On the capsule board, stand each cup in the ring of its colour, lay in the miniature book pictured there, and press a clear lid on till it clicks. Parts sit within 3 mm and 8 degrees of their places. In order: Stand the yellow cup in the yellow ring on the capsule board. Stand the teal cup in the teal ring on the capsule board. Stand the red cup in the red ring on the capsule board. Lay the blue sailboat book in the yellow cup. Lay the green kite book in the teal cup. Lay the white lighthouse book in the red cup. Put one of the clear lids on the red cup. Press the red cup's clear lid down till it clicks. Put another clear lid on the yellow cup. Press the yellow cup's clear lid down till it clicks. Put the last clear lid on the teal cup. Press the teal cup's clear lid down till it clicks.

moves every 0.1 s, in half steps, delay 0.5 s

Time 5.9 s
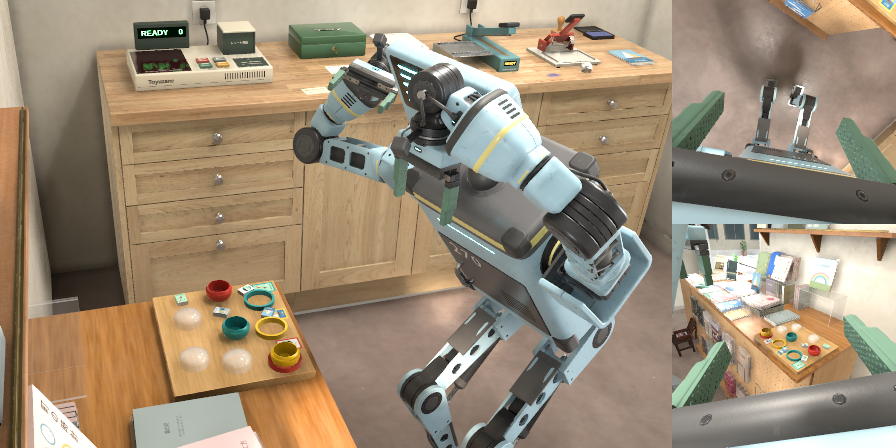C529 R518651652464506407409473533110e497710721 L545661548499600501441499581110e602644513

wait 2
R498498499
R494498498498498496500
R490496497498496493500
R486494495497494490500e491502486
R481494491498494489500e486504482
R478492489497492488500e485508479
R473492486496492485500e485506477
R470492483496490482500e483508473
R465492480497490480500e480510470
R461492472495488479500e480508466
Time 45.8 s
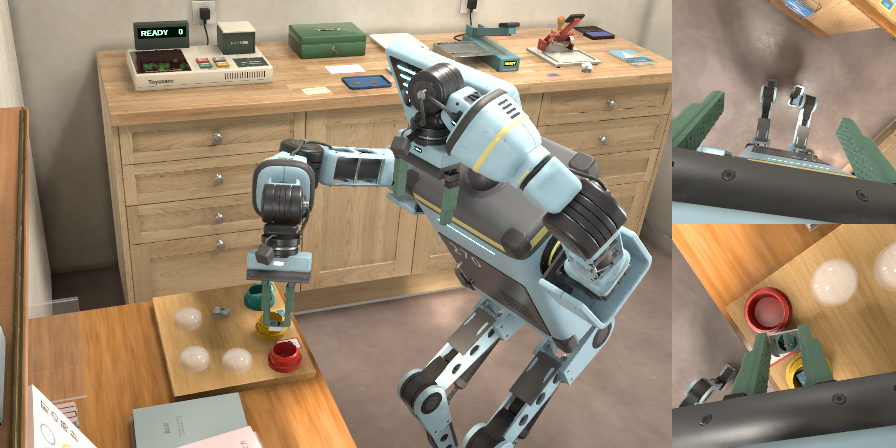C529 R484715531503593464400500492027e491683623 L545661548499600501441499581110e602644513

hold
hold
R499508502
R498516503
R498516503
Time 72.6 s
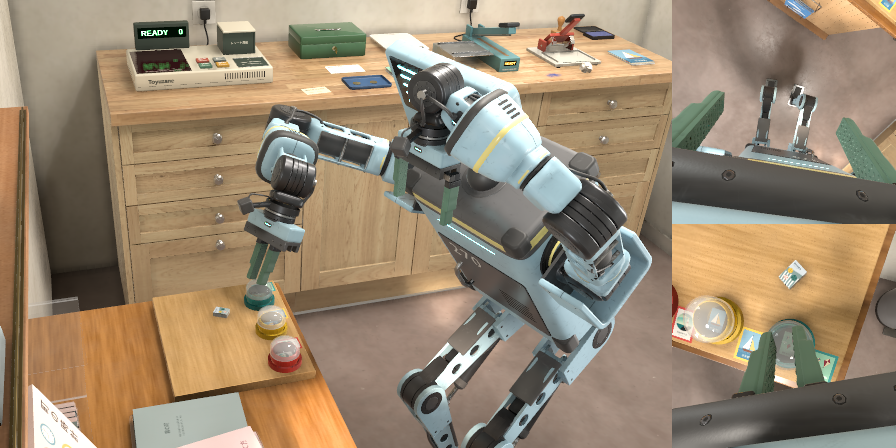C529 R470716570469589466427500568018e479677664 L545661548499600501441499581110e602644513

R500524500502500497500
hold
R500518500
R500492500
R499458502
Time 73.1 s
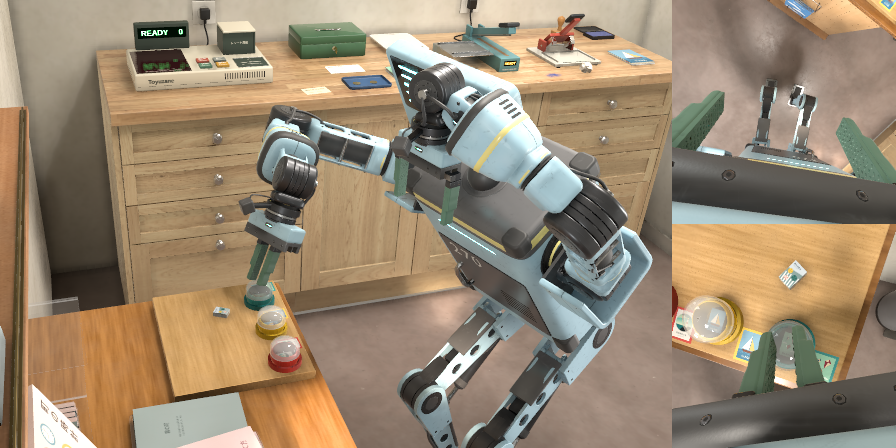C529 R470716570468588465427501568017e479677665 L545661548499600501441499581110e602645513

R496424505500502500500e512462501
R499412514500504500500
R498418530500506500500
R496432546500510500540
R494450565500512500540e501498546
R496474576500514500540e497514558
R496496569500512500540
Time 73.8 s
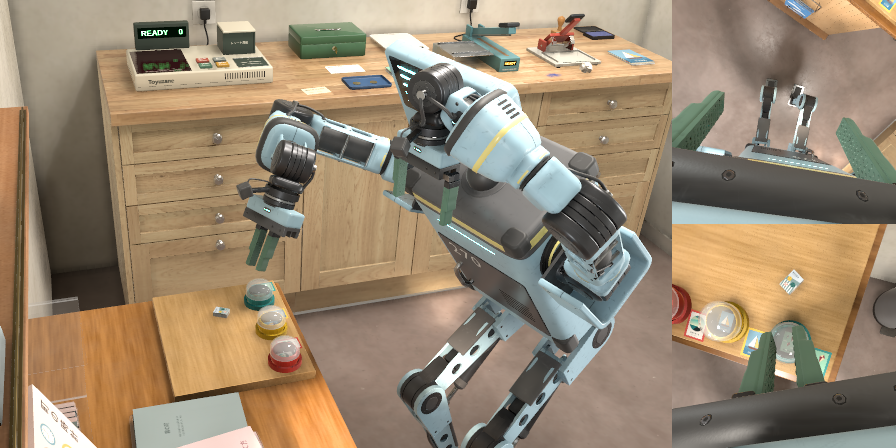C529 R470703571469589467428501569018e481671665 L545661548499600501441499581110e602644513

R498506550500508500529
R499506524
R500502507
hold
hold
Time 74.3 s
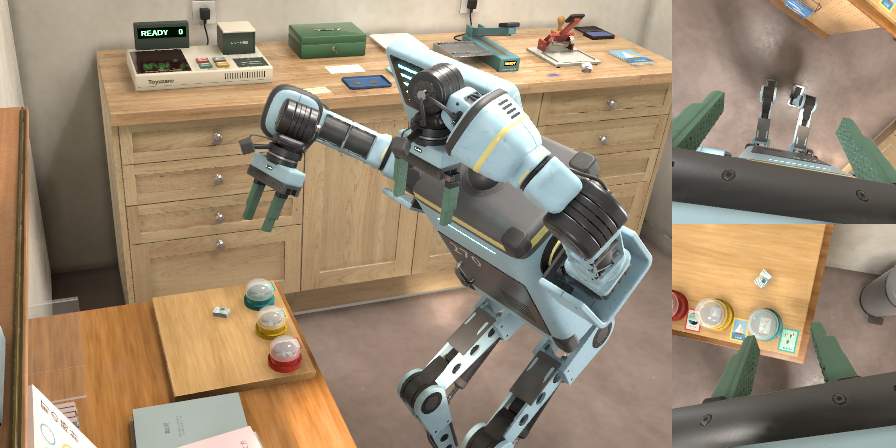C529 R469692587466589469435501576058e482670674 L545661548499600501441499581110e602644512

hold
hold
hold
hold
hold
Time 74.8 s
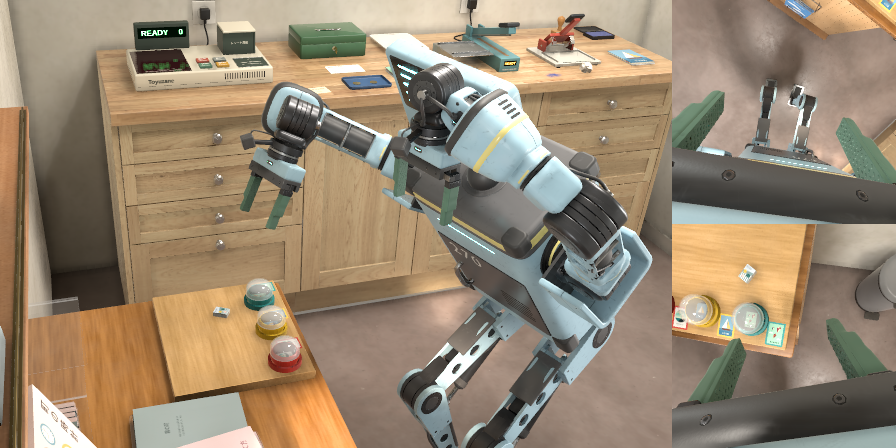C529 R469693592465589470436501577079e482671680 L545661548499600501441499581110e602644513

hold
hold
hold
hold
hold
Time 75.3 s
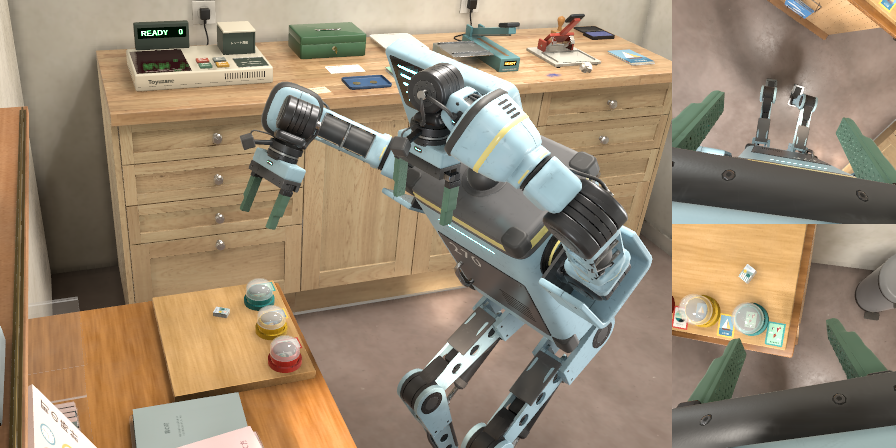C529 R469693591465589470436501577079e482671680 L545661548499600501441499581110e602644513

done
